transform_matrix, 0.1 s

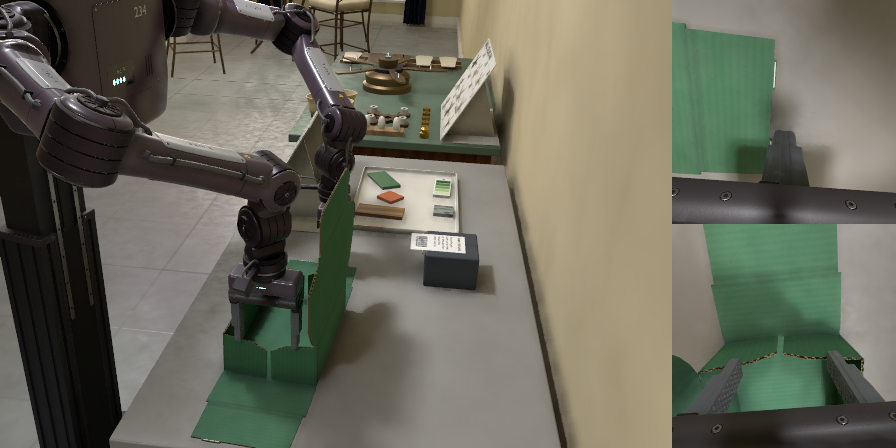R 441 -124 866, 0 0 -100, -99 -16 0, 85. L 391 299 813, 0 0 -100, -15 99 0, 0. Base. Camera 886 -994 1546, -32 84 -44, 93 36 2
right matrix: 0.160 -0.987 -0.001 0.441 -0.987 -0.160 -0.003 -0.124 0.003 0.001 -1.000 0.866; gripper: 0.085
left matrix: -0.988 -0.152 -0.002 0.391 -0.152 0.988 -0.004 0.299 0.003 -0.004 -1.000 0.813; gripper: 0.000
base: 0.000 0.000 0.000

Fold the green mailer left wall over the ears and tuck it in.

right matrix: 0.155 -0.988 -0.007 0.442 -0.988 -0.155 0.002 -0.124 -0.003 0.007 -1.000 0.854; gripper: 0.086
left matrix: -0.988 -0.153 -0.001 0.391 -0.153 0.988 -0.002 0.302 0.002 -0.002 -1.000 0.796
